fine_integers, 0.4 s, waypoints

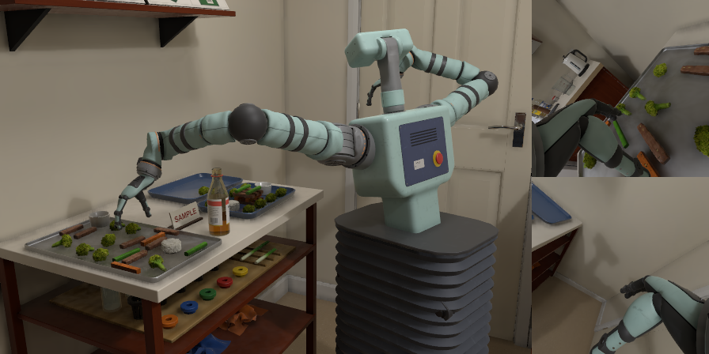R 354 -340 277, 0 0 -100, 100 0 0, 81, tips 13 -10 103, 18 89 104, 3 90 105. L 361 699 76, 0 -1 -100, 21 -98 0, 81, tips 13 10 103, 20 -88 105, 5 -90 105. Base. Camera -819 1306 508, 72 -65 -25, -67 -74 -2
35435,-33971,27707,-22205,-22205,27,8060,1261,-1034,10330,1783,8899,10428,339,8963,10528,36081,69936,7581,31196,3258,-20,8060,1268,1037,10315,2016,-8814,10466,548,-8974,10510,0,0,0

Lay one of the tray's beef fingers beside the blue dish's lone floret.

35441,-33971,27716,-22207,-22207,10,8060,1258,-1031,10331,1785,8896,10429,337,8960,10529,37277,70226,1479,31195,3258,-19,8060,1277,1093,10304,2028,-8894,10469,544,-8970,10559,12,-15,0
